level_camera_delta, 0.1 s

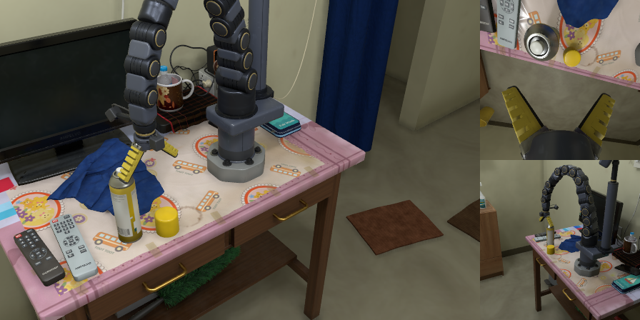R -186 621 847, 0 100 0, 68 0 73, 88. Camera 1588, 0 58 82, 100 -1 0

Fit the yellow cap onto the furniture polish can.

R510554519499495500500
